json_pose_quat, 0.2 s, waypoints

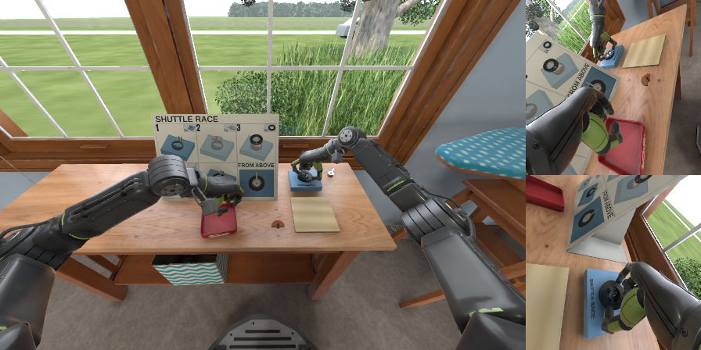R 610 -170 31, -6 6 -100, 49 87 3, 33, tips 16 14 108, 16 79 108, 6 45 63, -10 43 56, -22 42 51. L 421 95 81, 0 -1 -100, -72 70 -1, 7, tips 17 -31 107, 18 -63 108, 6 -44 74, -10 -40 66, -21 -39 60. Base. Camera 105 0 507, 74 0 -68, -1 -100 0
{"right": {"position": [0.610, -0.170, 0.031], "rotation": [0.037, -0.252, -0.967, -0.023], "gripper": 0.033, "thumb": [0.016, 0.014, 0.108], "index": [0.016, 0.079, 0.108], "middle": [0.006, 0.045, 0.063], "ring": [-0.010, 0.043, 0.056], "little": [-0.022, 0.042, 0.051]}, "left": {"position": [0.421, 0.095, 0.081], "rotation": [0.001, -0.388, 0.922, -0.003], "gripper": 0.007, "thumb": [0.017, -0.031, 0.107], "index": [0.018, -0.063, 0.108], "middle": [0.006, -0.044, 0.074], "ring": [-0.010, -0.040, 0.066], "little": [-0.021, -0.039, 0.060]}, "base": [0.000, 0.000, 0.000]}

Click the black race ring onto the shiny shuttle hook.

{"right": {"position": [0.610, -0.170, 0.034], "rotation": [0.037, -0.252, -0.967, -0.021], "gripper": 0.018, "thumb": [0.016, 0.024, 0.106], "index": [0.017, 0.070, 0.107], "middle": [0.006, 0.044, 0.063], "little": [-0.021, 0.042, 0.051]}, "left": {"thumb": [0.018, -0.031, 0.107]}, "base": [0.000, 0.000, -0.001]}
